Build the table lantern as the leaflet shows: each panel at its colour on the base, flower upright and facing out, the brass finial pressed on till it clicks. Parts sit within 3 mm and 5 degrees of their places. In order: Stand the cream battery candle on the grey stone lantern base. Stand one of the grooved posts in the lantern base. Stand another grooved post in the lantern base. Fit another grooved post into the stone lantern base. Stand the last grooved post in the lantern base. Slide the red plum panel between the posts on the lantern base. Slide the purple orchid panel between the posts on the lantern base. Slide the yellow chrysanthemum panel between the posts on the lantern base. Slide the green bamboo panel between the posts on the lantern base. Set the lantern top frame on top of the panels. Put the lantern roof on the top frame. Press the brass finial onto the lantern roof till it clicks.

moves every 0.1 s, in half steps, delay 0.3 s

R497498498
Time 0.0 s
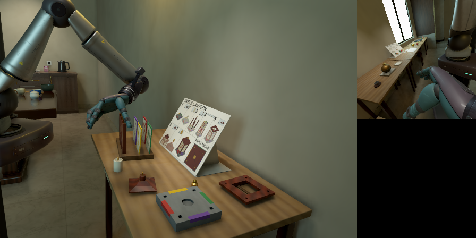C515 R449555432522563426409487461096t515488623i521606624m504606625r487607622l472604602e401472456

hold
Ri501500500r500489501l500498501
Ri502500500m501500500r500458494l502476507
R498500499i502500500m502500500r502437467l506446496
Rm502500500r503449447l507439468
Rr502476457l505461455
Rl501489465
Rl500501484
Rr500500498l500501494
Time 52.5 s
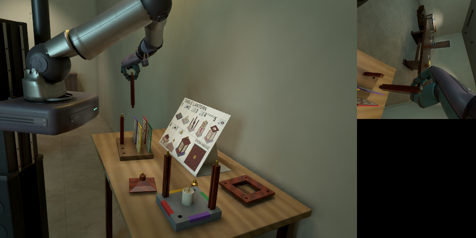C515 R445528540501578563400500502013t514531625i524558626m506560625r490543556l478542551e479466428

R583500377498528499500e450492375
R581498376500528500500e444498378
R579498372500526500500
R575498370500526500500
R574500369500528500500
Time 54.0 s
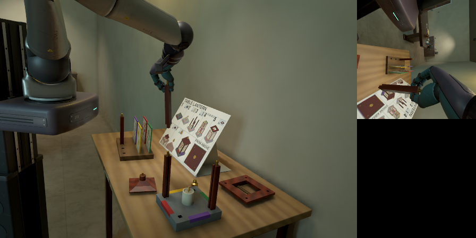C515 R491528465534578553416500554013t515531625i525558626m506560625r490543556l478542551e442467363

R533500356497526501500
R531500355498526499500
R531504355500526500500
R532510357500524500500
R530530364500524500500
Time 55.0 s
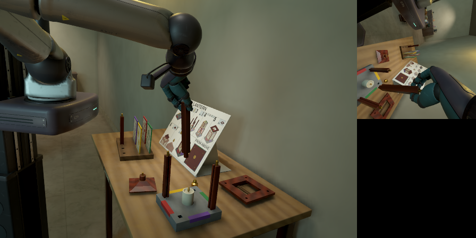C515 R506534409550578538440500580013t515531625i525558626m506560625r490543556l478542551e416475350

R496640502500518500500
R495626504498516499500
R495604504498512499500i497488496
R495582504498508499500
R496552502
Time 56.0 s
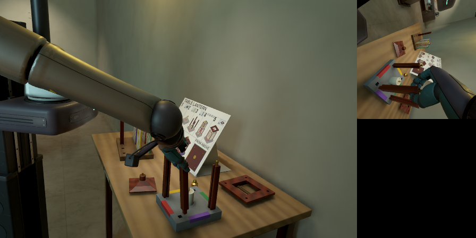C515 R507573404556578528455500589013t515531625i525558626m506560625r490543556l478542551e417495343

R499500502500504504500
R500500504500508507500
R500502504499512509500
R500502504501514510500
R500502504500516512500
R500502504501516510500
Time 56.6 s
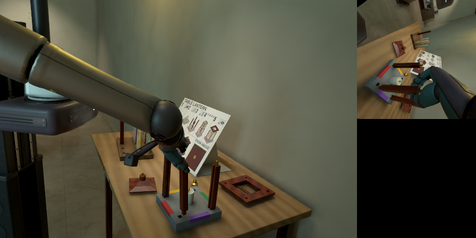C515 R507574404555579527457499590013t515531625i525558626m506560625r490543556l478542551e417494344

R500502504
R498504503500506504500
R498504503
hold
R499502502
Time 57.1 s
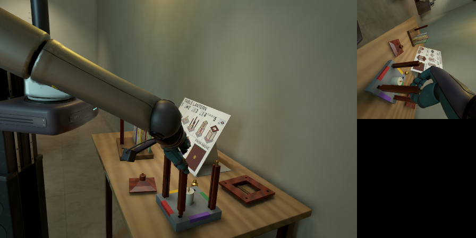C515 R507575404552582522466496594013t515531625i525558626m506560625r490543556l478542551e418492344

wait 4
R499500502
R499502502500498500500
R499506502
R499510502
R499512502
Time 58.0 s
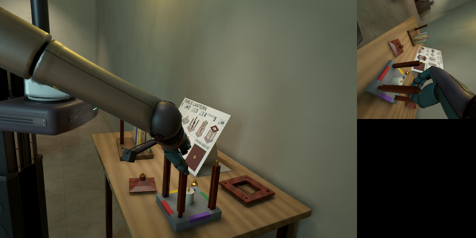C515 R507576404552583522467496594013t515531625i525558626m506560625r490543556l478542551e419492344

R499514502
R497514501
R497514501
R497514501
R499512502
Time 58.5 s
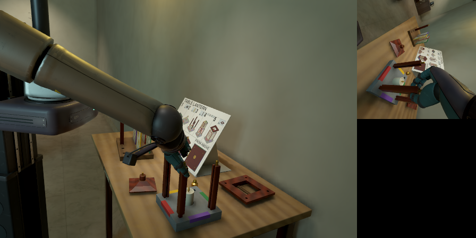C515 R508578405551583522466496594013t515531625i525558626m506560625r490543556l478542551e420493344

R498508503
hold
hold
R497502501
hold
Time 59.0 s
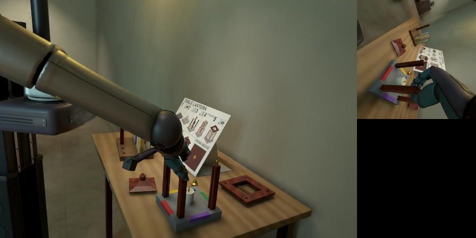C515 R508580405551583522466496594013t515531625i525558626m506560625r490543556l478542551e420495344

hold
R499500502t502509498i498494498m500497499
R499498502t501500500i500499500m500499500
Rt500498500i500502500m500502500
Rt500496500i500504500m500504500
Rt501491499i501514499m500511500r500499502l500499501
Ri499513499m500510500r500496503l501498505
Rt501496499i499508499m500506500r500499505l500499503
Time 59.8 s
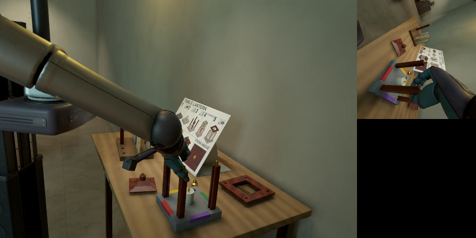C515 R508580405551583522466496594016t514529625i525559627m506560625r490543556l478542551e420495344

Rt500501500r500499503l501499505
R497494501t500498500i500504500m500504500r499501505l501499504
R497466501i500504500
R499432506t500497500i500503500r500501503l500499502
R500402526r500500502l500500501
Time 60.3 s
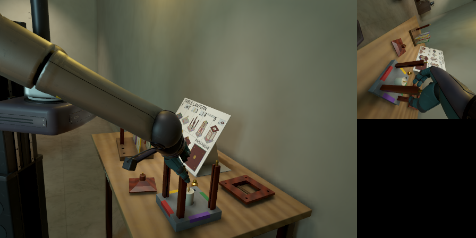C515 R508580405551583522466496594034t515522624i524571625m506571625r490541561l478540556e420495344

R501390552
R503406591
R505432621r500499501
R506462642501500498500
R507480652
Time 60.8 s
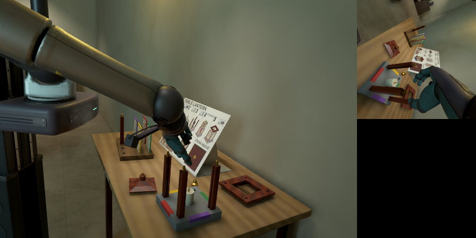C515 R508566409551583522466496594041t515519624i524575625m506575625r490541565l478539559e419487346

R507490657e590462544
R507494657499500497500e600462555
R507496657e606462565
R504498657499502497500
R499496657
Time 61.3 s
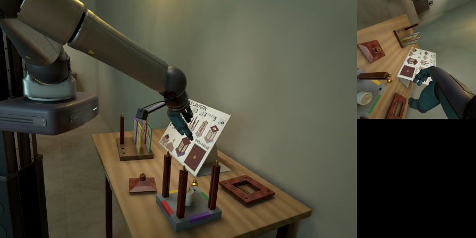C515 R509559433552583522466496594041t515519624i524575625m506575625r490540566l478539559e430478352

R495496657500502496500
R489496655
R480496654
R469496653499500497500
R459496651499500497500
